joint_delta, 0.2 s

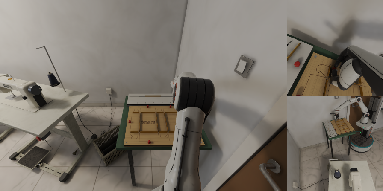R joints 35 28 92 -54 76 87, 490 -422 820, 9 11 -99, -61 -78 -14, 4, tips 24 49 154, 25 86 157, 9 62 105, -14 57 94, -30 56 85. Torso joints 390. Base. Head -23 36. Camera 22 121 1473, 75 -31 -59, -39 -92 0

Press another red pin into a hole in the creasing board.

R497502500487504507499t500500500i500499500m500500500r500499500l500500500 B500500500
